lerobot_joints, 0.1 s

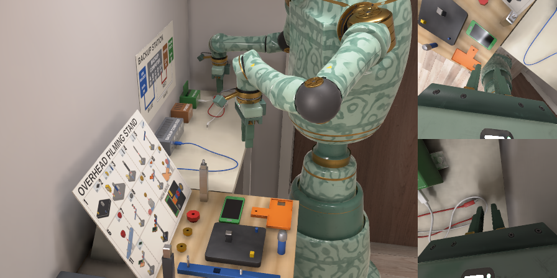R joints -13 40 28 85 70 -105 31, 247 -614 36, -4 -11 -99, -38 -92 12, 18. L joints 78 49 -90 130 106 -105 115, 338 177 207, 0 0 -100, 0 -100 0, 28. Torso joints 384. Base. Camera 656 1329 846, -16 -87 -47, -98 19 -1
{"right_j1.pos": -13.3, "right_j2.pos": 40.2, "right_j3.pos": 28.1, "right_j4.pos": 85.0, "right_j5.pos": 69.6, "right_j6.pos": -104.9, "right_j7.pos": 31.4, "right_grip.pos": 16, "left_j1.pos": 77.8, "left_j2.pos": 48.9, "left_j3.pos": -90.1, "left_j4.pos": 130.2, "left_j5.pos": 106.1, "left_j6.pos": -105.4, "left_j7.pos": 115.0, "left_grip.pos": 26, "t1.pos": 384.3, "forward.pos": 0.0, "left.pos": 0.0, "turn_left.pos": 0.0}

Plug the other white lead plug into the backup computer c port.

{"right_j1.pos": -12.3, "right_j2.pos": 39.6, "right_j3.pos": 26.9, "right_j4.pos": 82.7, "right_j5.pos": 67.6, "right_j6.pos": -102.2, "right_j7.pos": 29.6, "right_grip.pos": 16, "left_j1.pos": 77.8, "left_j2.pos": 48.9, "left_j3.pos": -90.1, "left_j4.pos": 130.1, "left_j5.pos": 106.2, "left_j6.pos": -105.4, "left_j7.pos": 115.0, "left_grip.pos": 26, "t1.pos": 384.3, "forward.pos": -0.1, "left.pos": 0.0, "turn_left.pos": 0.0}
